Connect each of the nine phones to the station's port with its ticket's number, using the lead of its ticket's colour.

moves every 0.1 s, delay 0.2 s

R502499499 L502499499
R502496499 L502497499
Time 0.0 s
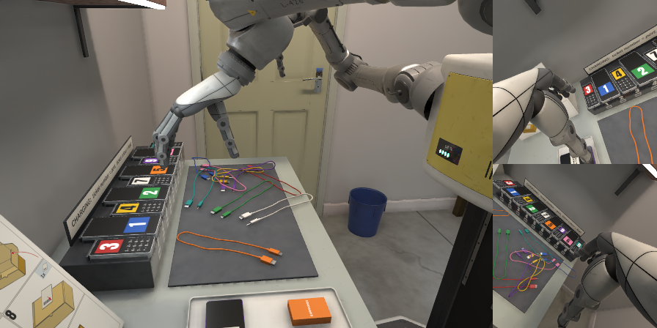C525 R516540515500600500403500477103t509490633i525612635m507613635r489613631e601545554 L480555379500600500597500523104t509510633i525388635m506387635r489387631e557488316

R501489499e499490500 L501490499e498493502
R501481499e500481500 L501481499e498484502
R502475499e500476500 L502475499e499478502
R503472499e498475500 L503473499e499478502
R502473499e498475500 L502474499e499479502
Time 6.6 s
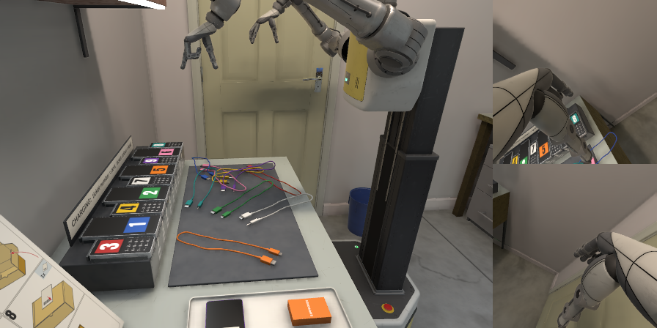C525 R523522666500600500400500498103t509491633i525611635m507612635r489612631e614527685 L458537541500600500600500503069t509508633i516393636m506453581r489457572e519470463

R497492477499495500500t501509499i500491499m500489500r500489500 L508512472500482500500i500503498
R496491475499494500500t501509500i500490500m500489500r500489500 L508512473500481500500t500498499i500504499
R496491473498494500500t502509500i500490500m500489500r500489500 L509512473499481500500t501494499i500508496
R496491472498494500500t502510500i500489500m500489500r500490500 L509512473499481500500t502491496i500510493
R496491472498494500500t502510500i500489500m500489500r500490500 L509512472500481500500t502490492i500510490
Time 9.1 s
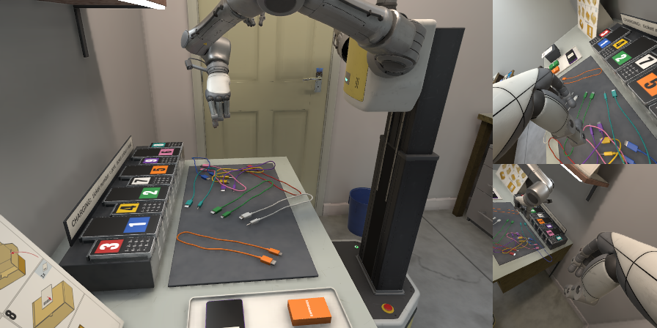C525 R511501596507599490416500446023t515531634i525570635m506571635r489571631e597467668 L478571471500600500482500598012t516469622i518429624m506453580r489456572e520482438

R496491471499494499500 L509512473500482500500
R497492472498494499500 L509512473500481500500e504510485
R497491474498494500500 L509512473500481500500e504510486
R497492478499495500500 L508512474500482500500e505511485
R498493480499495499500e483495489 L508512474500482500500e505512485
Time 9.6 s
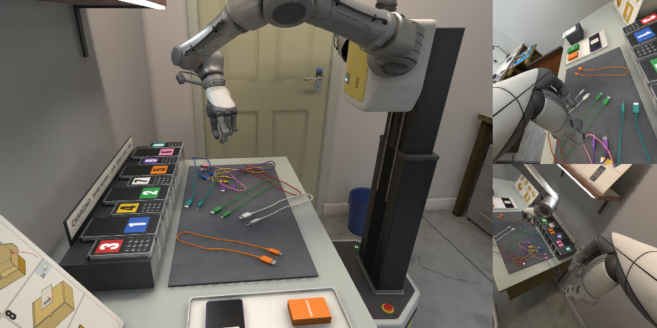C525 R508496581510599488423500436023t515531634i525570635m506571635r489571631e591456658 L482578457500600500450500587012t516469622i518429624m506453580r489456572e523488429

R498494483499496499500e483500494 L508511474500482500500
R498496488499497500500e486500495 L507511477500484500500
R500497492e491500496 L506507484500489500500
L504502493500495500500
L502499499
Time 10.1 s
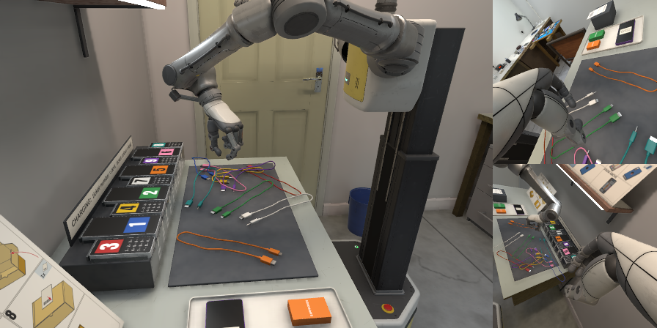C525 R506493571512599488428500430023t515531634i525570635m506571635r489571631e584453652 L486585443500600500425500566012t516469622i518429624m506453580r489456572e526493420

hold
hold
hold
hold
R502499500
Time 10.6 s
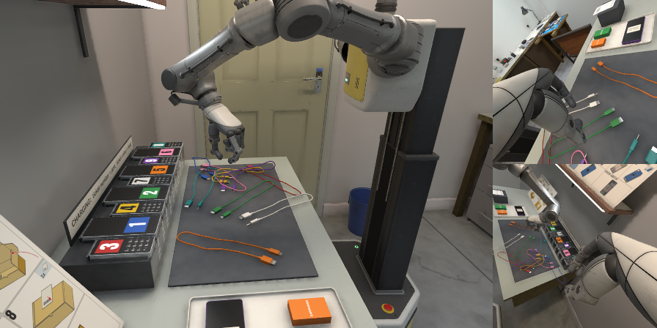C525 R506493571512599488429500430023t515531634i525570635m506571635r489571631e583453652 L486586442500600500422500562012t516469622i518429624m506453580r489456572e527493419

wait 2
R502499500
hold
L501502500
L500513498
L499526496
L499538495500501500500
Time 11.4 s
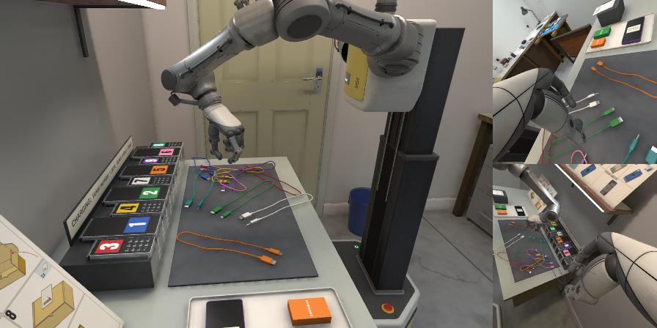C525 R506493571512599488429500430023t515531634i525570635m506571635r489571631e584453652 L486586442500600500422500562012t516469622i518429624m506453580r489456572e527494419

L498543494
L498537495501501501500
L499526496
L501512498
hold
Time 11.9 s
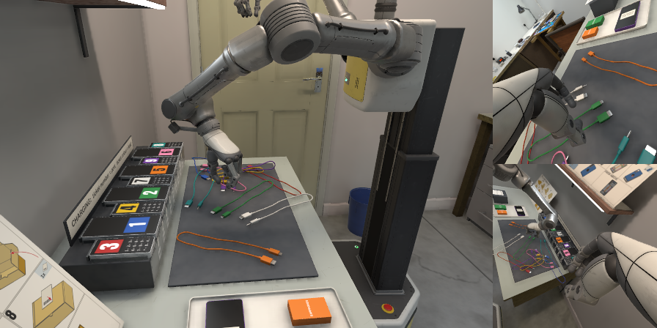C525 R506493570512599488429500430023t515531634i525570635m506571635r489571631e584453652 L485605439500600500422500563012t516469622i518429624m506453580r489456572e523506420

hold
hold
L496506498497500500500
L492515495494501499500
L491522494493501499500
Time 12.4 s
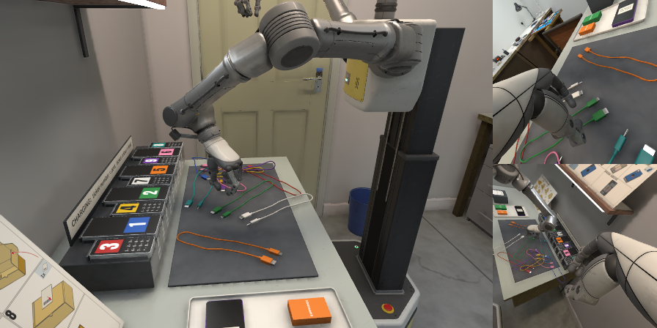C525 R506493571512599488429500430023t515531634i525570635m506571635r489571631e584453652 L485608439500600500423499563012t516469622i518429624m506453580r489456572e523508420

L493523494494500500500
L497519496496500501500
L501513498
L502506499
hold
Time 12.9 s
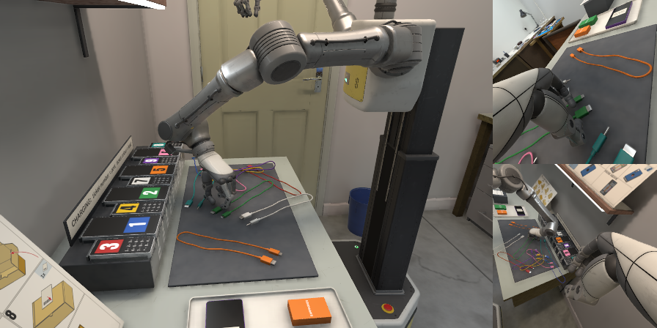C525 R506493571512599488429500430023t515531634i525570635m506571635r489571631e584453652 L481618436501600491423507563012t516469622i518429624m506453580r489456572e519517427

hold
hold
L500500500t501496500i500504500
Lt501495500i500505500
L501500500t501495500i500506500
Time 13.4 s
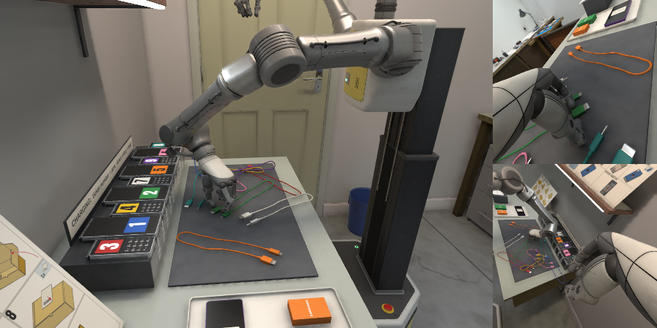C525 R506493571512599488429500430023t515531634i525570635m506571635r489571631e584453652 L481620435500600490423506564012t516469622i518429624m506453580r489456572e518518428

Lt501495500i501506500
Lt501495500i501506500
Lt500499500i500502499
Lt501491497i502510495m500500498r500500498
Lt502482492i503518489m500500496r500500497
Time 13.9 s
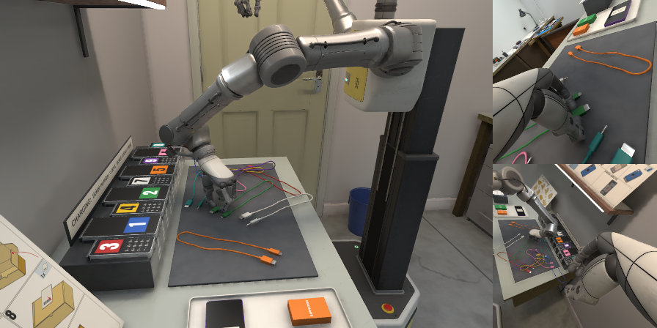C525 R506493571512599488429500430023t515531634i525570635m506571635r489571631e584453652 L481620436500600490423506563004t517464623i519435625m506453580r489456572e518518428

Lt503476489i505523486r500500497
Lt503476489i505521487m500500497r500500497
Lt503476490m500500497r500500497
L502500500t502476490m500500497r500500497
Lt502476490m500500497r500499497
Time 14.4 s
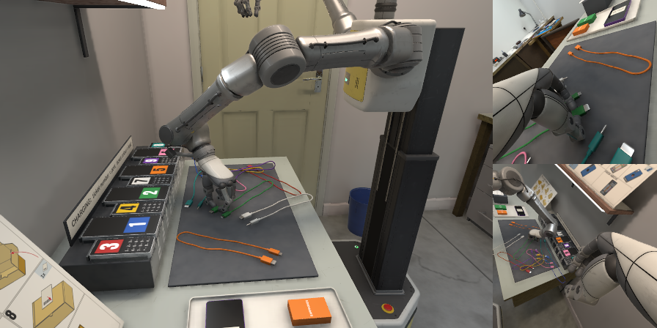C525 R506493571512599488429500430023t515531634i525570635m506571635r489571631e584453652 L481620436500600490423506564002t517463622i519437623m507453576r489456568e518518428

Lt502476489m500500497r500499497
L501498500t502476489m500500497r500499497
L501494500t502476489i504521488m500500497r500499497
L501489500t502476489m500499497r500499497
L501484500t502476489r500499498
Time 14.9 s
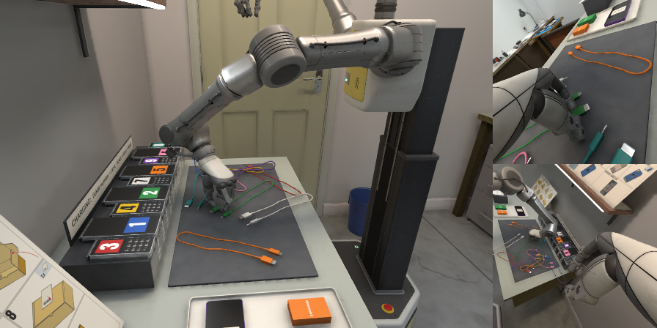C525 R506493571512599488429500430023t515531634i525570635m506571635r489571631e584453652 L481620436500600490423506564002t517463622i519437623m507453571r489455563e518518428

L501486500t502477490m500499498r500499499
L501492500t503477490
Lt503477490
Lt503477490
Lt503477490
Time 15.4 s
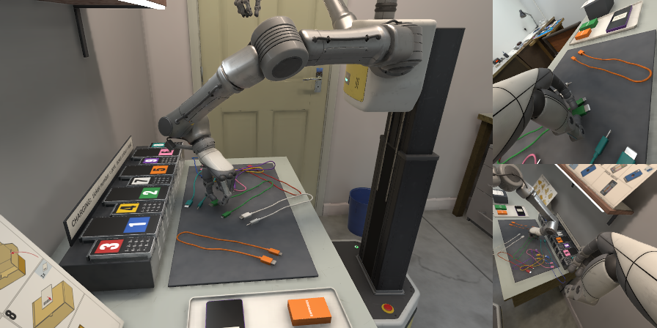C525 R506493571512599488429500430023t515531634i525570635m506571635r489571631e584453652 L481615436500600490423506564002t518462622i520437623m507452567r489453560e519514426

L500494497500502500500t503477490
L499483491501506500500t503477489e502484498
L497471485501511500500t503477489e507473492
L495461480501515500500t503477489
L493459473501517500500t503477489
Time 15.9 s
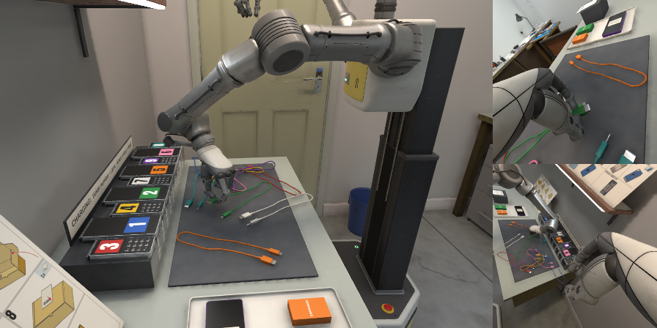C525 R506493570512599488429500430023t515531634i525570635m506571635r489571631e584453652 L480610433500600491427506568002t518462622i520437623m507452567r489453560e520511426

L491461466501519501500t503477489
L489475459501520501500t504477489
L487494454501520500500t504477489
L487515456501520500500t504477489
L488532463501519500500t504477489
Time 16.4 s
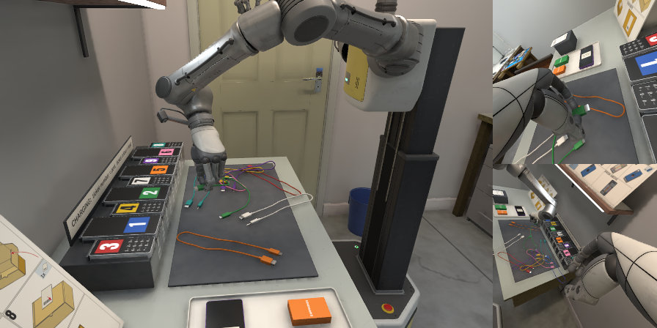C525 R506493571512599488429500430023t515531634i525570635m506571635r489571631e584453652 L475593416496600495454503589002t518462622i520437623m507452567r489453560e529495416

L490541475501515500500t504476489
L490543486501510501500t504476489
L489536494
L488524498
L490512500
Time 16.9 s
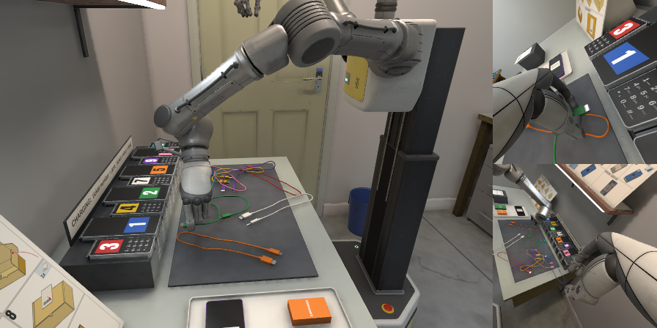C525 R506493570512599488429500430023t515531634i525570635m506571635r489571631e584453652 L468612401497600498479501598002t518462622i520437623m507452567r489453560e530505411

L495504501
hold
hold
hold
L500499500499501501500
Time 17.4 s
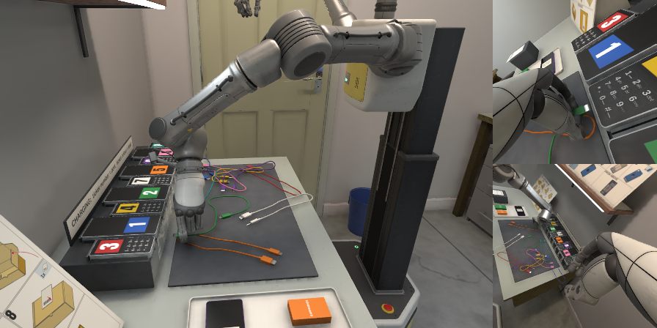C525 R506493570512599488429500430023t515531634i525570635m506571635r489571631e584453652 L465616401496600498479501598002t518462622i520437623m507452567r489453560e527511414

L498499500
L497499500
L497498500500501501500
L497498500499501501500
L497498500
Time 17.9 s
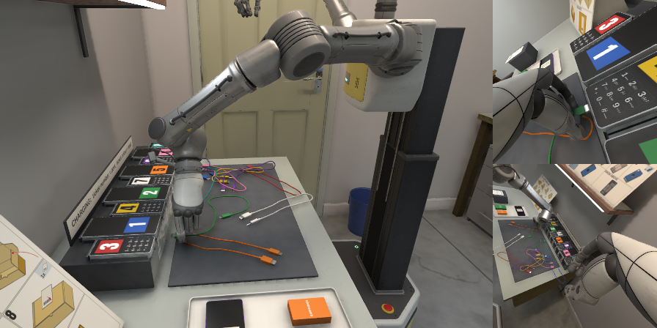C525 R506493570512599488429500430023t515531634i525570635m506571635r489571631e584453652 L463616400495600497480502598002t518462622i520437623m507452567r489453560e527511414

L497499501499500501500
L496499501500501502500
L496499500
L497498500
L498498500
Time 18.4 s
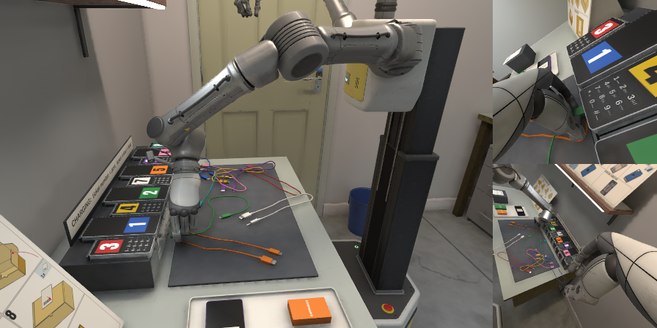C525 R506493570512599488429500430023t515531634i525570635m506571635r489571631e584453652 L461616400493600496482502598002t518462622i520437623m507452567r489453560e526512415

L498499500
L498499500
L498499500499500500500
L497498500
L496499500
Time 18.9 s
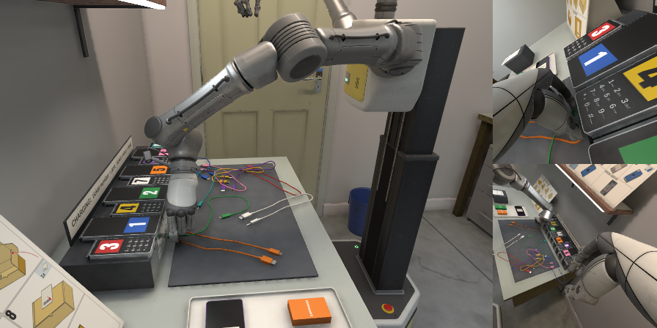C525 R506493570512599488429500430023t515531634i525570635m506571635r489571631e584453652 L459616400493600496482502598002t518462622i520437623m507452567r489453560e526513416

L494499500
L500499500
L502500501
hold
hold
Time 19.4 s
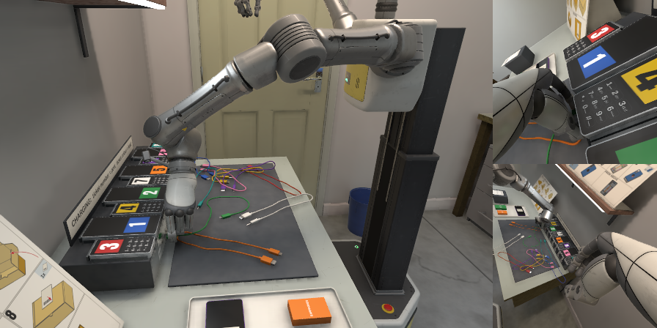C525 R506493570512599488429500430023t515531634i525570635m506571635r489571631e583453652 L459616400493600496482503598002t518462622i520436623m507452567r489453560e525513416

hold
hold
L501499502
L500498502
L498498501t506476489i503521489
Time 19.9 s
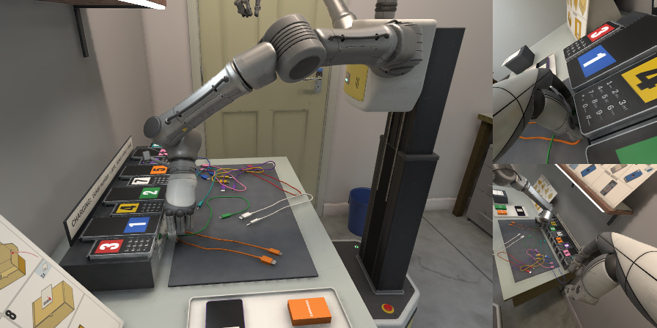C525 R506493570512599488429500430023t515531634i525570635m506571635r489571631e584453652 L459616400493600496482503598002t518462622i520436623m507452567r489453560e525513416

L496498501t506476489
L496499501t506476489
L495499500t506476489
L495500500t506476489
L494499500t506476489
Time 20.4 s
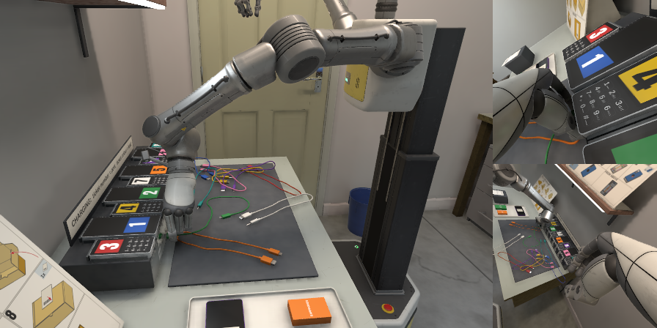C525 R507493571512599488429500430023t515531634i525570635m506571635r489571631e584453652 L458616400493600496482503598002t518462622i519436624m507452567r489453560e525514417

L493499500t506476489
Lt506477489
Lt506477489
Lt506477489
Lt506477489
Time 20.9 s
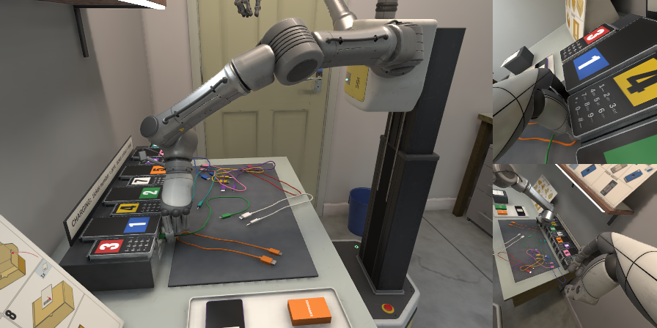C525 R506493570512599488429500430023t515531634i525570635m506571635r489571631e583453652 L457616400493600496482503598002t518462622i519436624m507452567r489453560e524515418

Lt505480491i503518491
L498499501t502491497i501508497
L500499501t500501500i500501500
L501499501i500499500
Lt500501500
Lt500501500i500500499
Lt500502500i500499499
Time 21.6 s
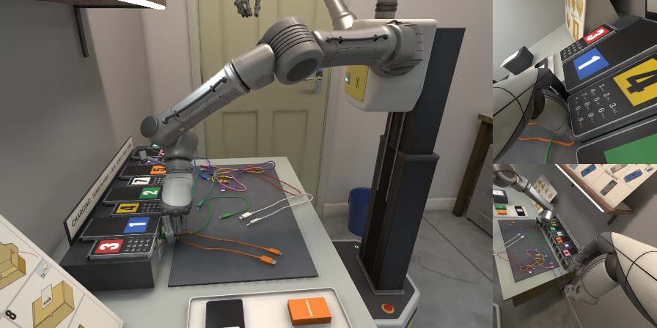C525 R506493570512599488429500430023t515531634i525570635m506571635r489571631e583453652 L456616400493600496482503598004t517463622i518434624m507452567r489453560e524514418

Lt499505500i499496499m500501503r500501502
Lt499505500i499496499m500501506r500501505
Li500497500m500500506r500501506
L503494500i500499500m500500507r500501506
L507483500i500501500m500500506r500501505
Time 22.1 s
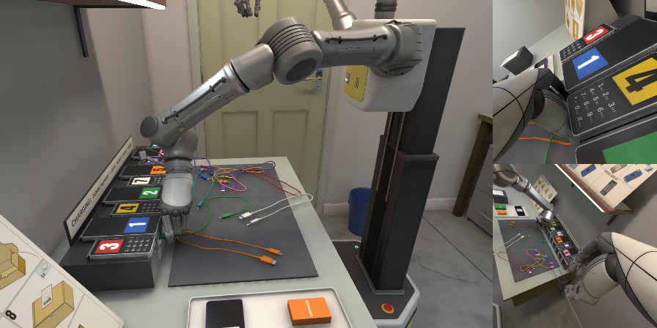C525 R506493570512599488429500430023t515531634i525570635m506571635r489571631e584453652 L456616400493600496482503598010t517467622i518429623m507453570r489454563e524514418

L514471502i500501500m500501505r500502504
L523461506500502500500m500500502
L526458515500505499500m500500502
L518457529500508498500r500500501
L508465533500509498500
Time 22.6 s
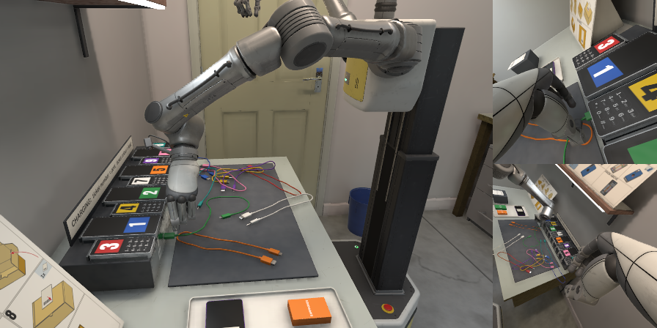C525 R506493570512599488429500430023t515531634i525570635m506571635r489571631e584453652 L462606401492600496483503598012t516469622i518429623m507453579r489457570e529504413

L502481520500506499500
L501495507
hold
hold
hold
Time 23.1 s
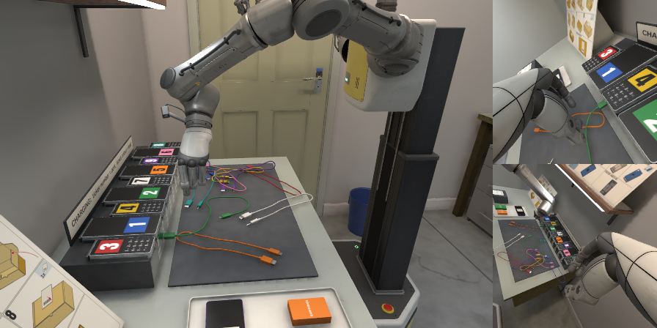C525 R506493571512599488429500430023t515531634i525570635m506571635r489571631e584453652 L466592412493600496494503600012t516469622i518429623m507453580r489457571e533492411

hold
L502498501
hold
hold
L503498525500505499500t500499500
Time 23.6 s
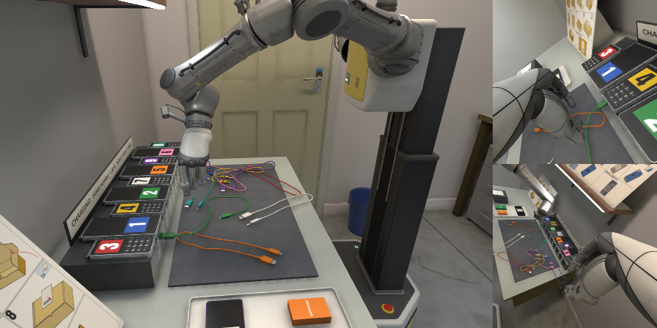C525 R506493570512599488429500430023t515531634i525570635m506571635r489571631e584453652 L467592412493600497494503600012t516469622i518429623m507453580r489457571e533492411

L505497551500510499500t501496500i501504500e486494520
L506497563500512499500e483492526
L506498563500512498500t500499500i500501500
L506498562499513498500t500494498i500505498m500500499r500500499
L506499561500513499500t500499500i499501500m499500500r501500500
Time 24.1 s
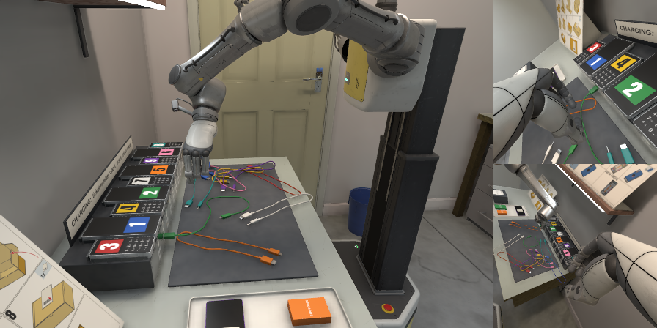C525 R506493570512599488429500430023t515531634i525570635m506571635r489571631e584453652 L468592429494600497505503600008t517466622i519432624m507453580r489457571e529490417

L505499560500512499500t500497499i500503499m500500499
L506500560500512498500t500493498i501507497m500500497r500499497
L506500561500512499500t500500501i500501500m500500501r499500500
L506500560500512499500t499503502i499498502e484501541
L505502560500513499500t499505502
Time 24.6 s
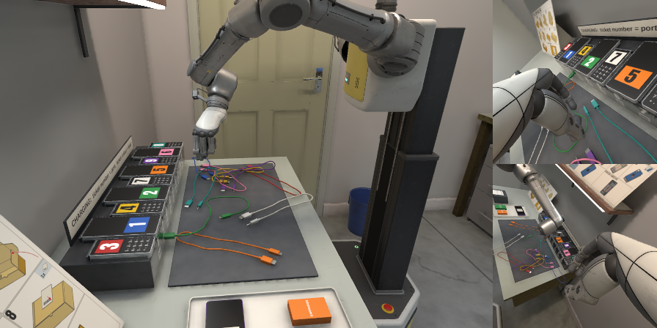C525 R506493570512599488429500430023t515531634i525570635m506571635r489571631e584453652 L470591462496600497528504596001t518462621i519436622m507453578r490456570e520489434

L505508557499513499500i500499501
L505524548499512499500
L503539535500511499500
L502546518
L501545504501503500500
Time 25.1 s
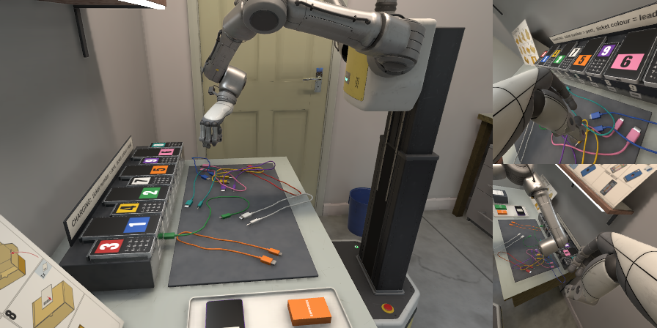C525 R506493571512599488429500430023t515531634i525570635m506571635r489571631e584453652 L472596492497600496550505587005t517464623i519434624m507453580r489457571e512493456

L500534497
L501522497
L501510498
L501503499
hold
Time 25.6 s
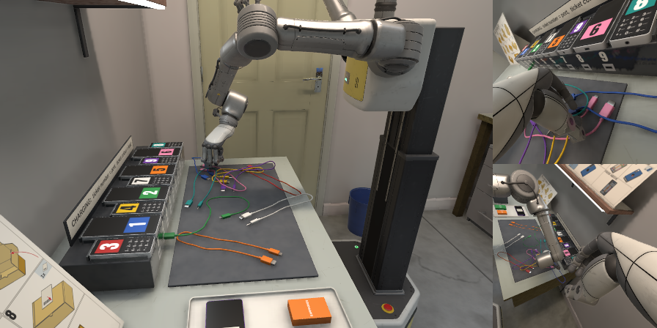C525 R506493571512599488429500430023t515531634i525570635m506571635r489571631e584453652 L472616497498600496555504583005t517464623i519434624m507453580r489457571e509507462

hold
hold
hold
L501499498
L500499497
hold
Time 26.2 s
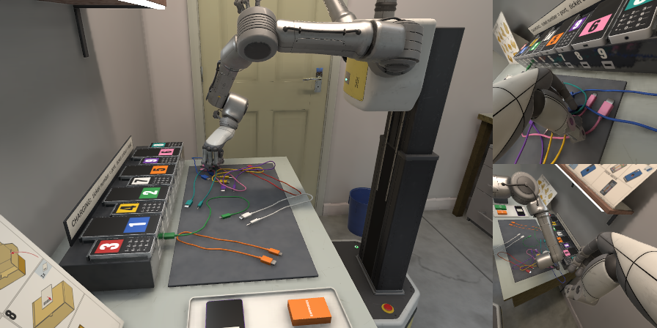C525 R506493571512599488429500430023t515531634i525570635m506571635r489571631e584453652 L472617497498600496555504583005t517464623i519434624m507453580r489457571e508508462

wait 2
L501500499t501496500i500504500
Lt501494500i500505500
Li500506500
Lt501494500i501506500
Lt501494500i501506500
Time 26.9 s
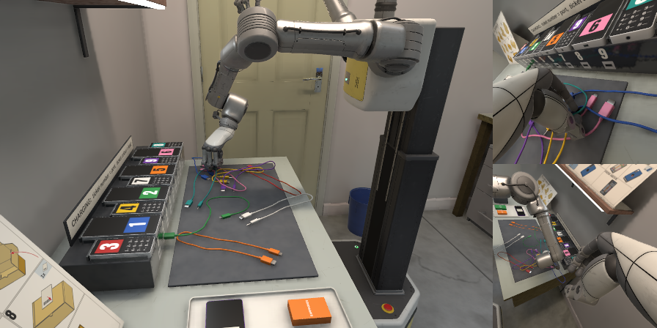C525 R506493571512599488429500430023t515531634i525570635m506571635r489571631e584453652 L472618496498600496555504583000t518460623i519437624m507453580r489457571e509508462

Lt500498499i500502499
Lt501489495i502511494m500500498r501500499
Lt502480490i504519488m500500496r501500497
L501496499t503475487i505524484
L501492499t503476488m500500497r500500497
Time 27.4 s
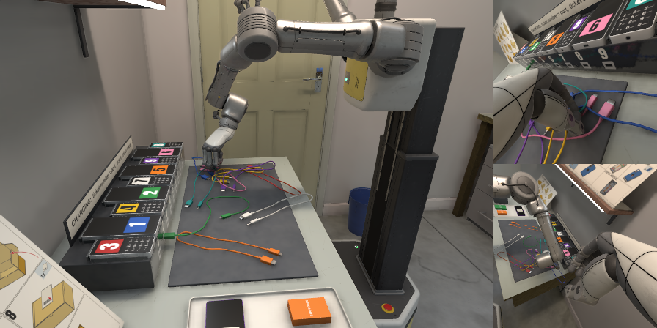C525 R506493571512599488429500430023t515531634i525570635m506571635r489571631e584453652 L472618496498600496555504583000t519455622i520442624m507453579r489457570e509508462

L501488499t503477488m500500497r500500497
L501487499t503477487m500500497r500500497
L502491499t503477487m500500497r500500497
Lt503477487m500500497r500499497
Lt503478488m500500497r500499497
